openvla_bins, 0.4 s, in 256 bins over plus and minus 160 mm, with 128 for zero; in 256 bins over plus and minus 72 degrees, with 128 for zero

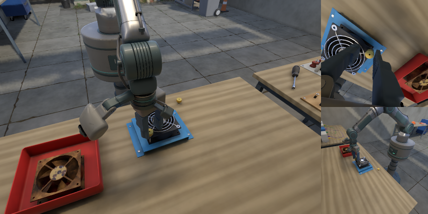R -45 82 522, -1 72 69, -75 45 -49, 38. Camera 503, 1 -73 -68

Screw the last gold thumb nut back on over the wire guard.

147 92 139 128 93 95 108
